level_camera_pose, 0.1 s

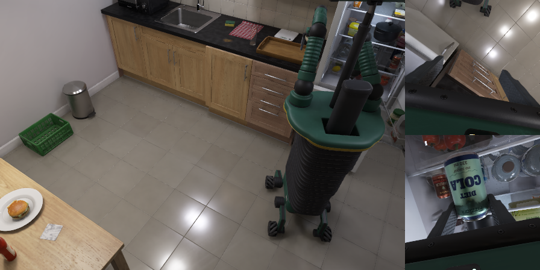R 1188 1154 1914, 66 18 73, -74 0 67, 58. L 746 1040 1908, -1 100 0, -99 -1 10, 110. Base. Camera 1513, 0 70 71, 100 1 0
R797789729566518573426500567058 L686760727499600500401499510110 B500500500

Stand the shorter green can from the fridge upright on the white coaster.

R795788728567517573426500567048 L685760727500600500401500510110 B469541554
